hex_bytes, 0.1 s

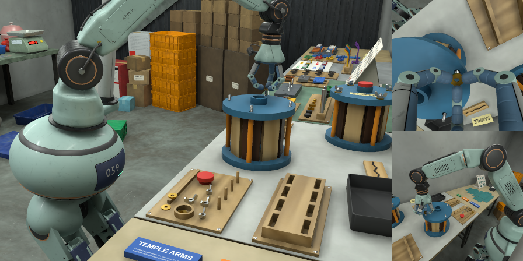R 235 313 1291, -3 100 -2, 99 3 13, 17, tips 0 -18 133, 15 8 133, -14 7 133. Base. Camera 516, 0 33 94, 100 0 0

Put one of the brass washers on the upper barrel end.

802802830800800800FB5800800800800800800800800800800800800
